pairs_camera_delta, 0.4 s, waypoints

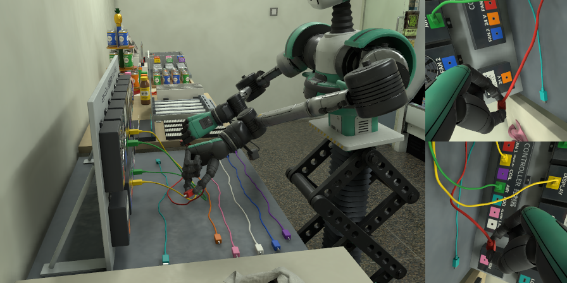R -92 -1 1393, -57 38 73, -68 29 -68, 2, tips 15 35 124, 19 60 126, 6 45 63, -10 43 56, -22 42 51. L -50 114 975, -32 80 -51, 88 5 -48, 3, tips 14 -34 124, 20 -58 126, 7 -45 63, -10 -42 56, -22 -42 51. Base. Camera 1336, -1 -95 -32

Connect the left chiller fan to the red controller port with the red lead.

R: position x=+24 y=+23 z=-73 rotation rx=+0.2 ry=-16.4 rz=-3.8 grip=-2 thumb thumb_x=+4 thumb_y=+10 thumb_z=-3 index index_x=-2 index_y=-10 index_z=-4 middle middle_x=+0 middle_y=+0 middle_z=-1 ring ring_x=+0 ring_y=+0 ring_z=+0 little little_x=+1 little_y=+0 little_z=+0 | L: position x=+4 y=-21 z=-11 rotation rx=+0.1 ry=+13.2 rz=+7.9 grip=-2 thumb thumb_x=+5 thumb_y=-10 thumb_z=-3 index index_x=-3 index_y=+10 index_z=-3 middle middle_x=+0 middle_y=+0 middle_z=+0 ring ring_x=+0 ring_y=-1 ring_z=+0 little little_x=+0 little_y=+0 little_z=+0 | base forward=+0 left=+0 turn_left=+0.0
